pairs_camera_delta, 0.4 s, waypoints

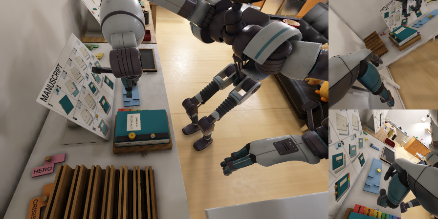R -148 -90 695, -9 62 78, 2 -78 63, 19, tips 24 30 134, 25 86 135, 9 54 93. L 261 171 482, -9 63 77, 99 -4 14, 119, tips 22 14 152, 30 -130 154, 6 -130 154. Base. Camera 614, 8 -63 -77

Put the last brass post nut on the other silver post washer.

R: position x=-8 y=-20 z=+40 rotation rx=+2.1 ry=-16.5 rz=-19.8 grip=+1 thumb thumb_x=+0 thumb_y=+0 thumb_z=+0 index index_x=+0 index_y=-1 index_z=+0 middle middle_x=+0 middle_y=+0 middle_z=-1 | L: position x=+0 y=+0 z=+0 rotation rx=-0.1 ry=+0.0 rz=-0.1 | base forward=+0 left=+0 turn_left=+0.0
